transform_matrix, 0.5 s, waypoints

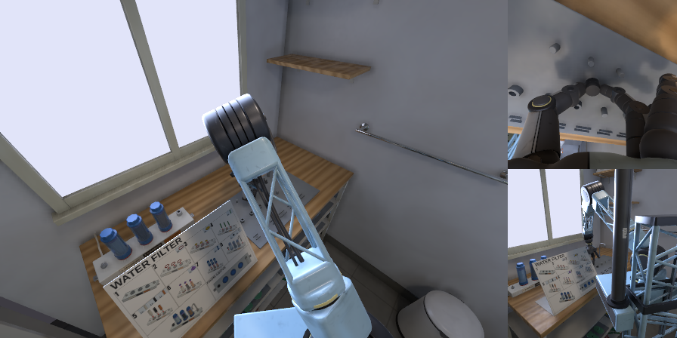R 727 131 856, -2 -15 -99, 85 -53 6, 22, tips 0 -23 175, 30 117 164, 0 22 177, -30 118 163. Base. Camera 25 195 1636, 76 -8 -64, -10 -99 0
matrix: 0.528 0.849 -0.025 0.727 0.838 -0.525 -0.149 0.131 -0.140 0.058 -0.989 0.856; gripper: 0.022; thumb: 0.000 -0.023 0.175; index: 0.030 0.117 0.164; middle: 0.000 0.022 0.177; ring: -0.030 0.118 0.163
base: 0.000 0.000 0.000

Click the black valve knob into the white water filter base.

matrix: 0.528 0.849 -0.025 0.727 0.838 -0.525 -0.149 0.131 -0.140 0.058 -0.989 0.887; gripper: 0.007; thumb: 0.000 0.014 0.155; index: 0.030 0.108 0.170; middle: 0.000 -0.031 0.142; ring: -0.030 0.104 0.172
